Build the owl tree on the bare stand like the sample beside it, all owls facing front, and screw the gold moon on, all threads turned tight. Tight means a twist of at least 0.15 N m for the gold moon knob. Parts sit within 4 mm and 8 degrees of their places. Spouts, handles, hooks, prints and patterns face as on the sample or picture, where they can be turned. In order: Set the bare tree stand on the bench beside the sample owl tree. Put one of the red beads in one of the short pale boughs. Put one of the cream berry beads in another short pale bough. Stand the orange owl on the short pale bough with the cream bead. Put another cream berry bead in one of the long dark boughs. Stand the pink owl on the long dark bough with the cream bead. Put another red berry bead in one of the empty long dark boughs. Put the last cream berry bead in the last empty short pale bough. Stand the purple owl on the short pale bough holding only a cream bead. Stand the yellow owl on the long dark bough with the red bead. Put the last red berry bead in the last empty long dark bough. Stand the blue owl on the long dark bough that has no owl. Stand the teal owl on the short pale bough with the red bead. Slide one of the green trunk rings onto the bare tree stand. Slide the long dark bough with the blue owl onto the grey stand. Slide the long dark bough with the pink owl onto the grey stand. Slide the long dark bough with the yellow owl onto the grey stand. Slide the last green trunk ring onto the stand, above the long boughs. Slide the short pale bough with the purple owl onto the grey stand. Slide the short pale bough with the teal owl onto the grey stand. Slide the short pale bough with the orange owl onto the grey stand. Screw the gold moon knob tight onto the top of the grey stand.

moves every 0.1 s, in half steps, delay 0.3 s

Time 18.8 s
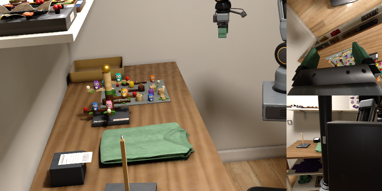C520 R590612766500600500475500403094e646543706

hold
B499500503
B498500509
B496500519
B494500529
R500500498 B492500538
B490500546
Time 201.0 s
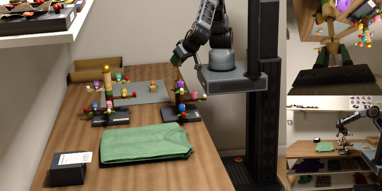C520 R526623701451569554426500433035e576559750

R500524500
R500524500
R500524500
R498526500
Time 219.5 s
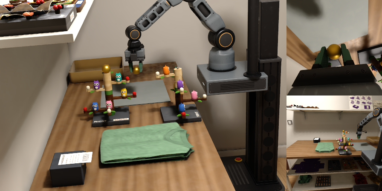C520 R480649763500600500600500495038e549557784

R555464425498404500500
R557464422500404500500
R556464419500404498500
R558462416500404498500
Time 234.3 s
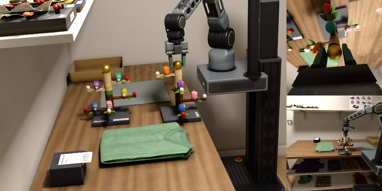C520 R528628700501600500595499530044e572551766

R500500500500384500500
R500500502500382500500
R500500500498390500492
R500498500498432500500
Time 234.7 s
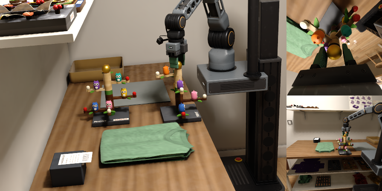C520 R528628700500600500548500588044e572551766

R498498500500476500500
hold
hold
R500500502500502500492
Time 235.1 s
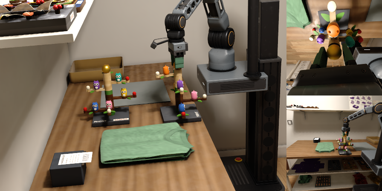C520 R528628700500600500475500597044e572551766

hold
hold
R500500502500508500500
R500500502500550500500
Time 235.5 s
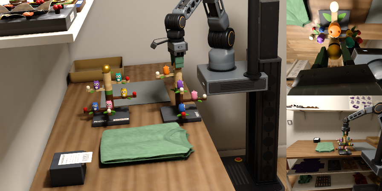C520 R528628700500600500475500597039e572551766

R500500502500594500500
R500500502500614500500
R500502502500616500500
R500502502500616498500
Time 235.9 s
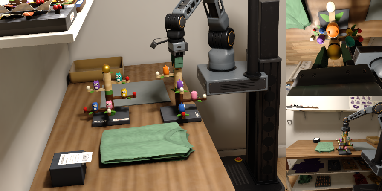C520 R528628700500600500500500600039e573551766

R500502500500618498500
R500502500502616500500
R500502500502618500500
R500502500500616498500
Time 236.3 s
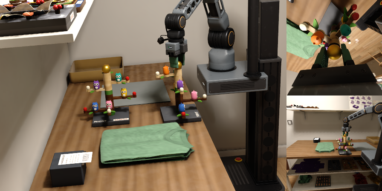C520 R528628700500600499577500563039e573551767

R498502500500616498500
R498502500500618498500
R498502500500618498500
R498502500500618498500
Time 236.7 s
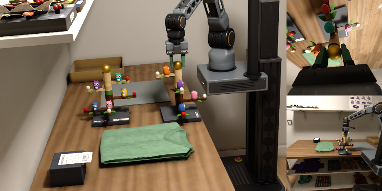C520 R528628700500600500600500491039e573551767

R498502500500616498500
R498502500500618498500
R498502500500618500500
R498502500500618500500
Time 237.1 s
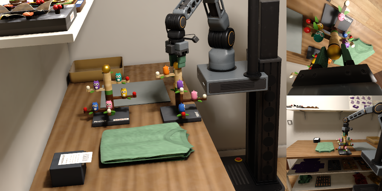C520 R528628700500600500555500417039e573551766

R498502502500616500500
R498502502500616500500
R498502502500618500500
R498502502500618500500
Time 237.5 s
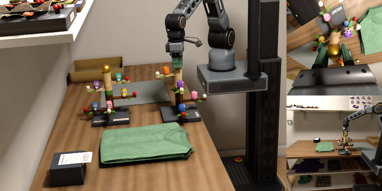C520 R528628700500600500460500408039e573551766

R498502502502618500500
R498502502502618500500
R498502502500608500500
R498502502500568500500
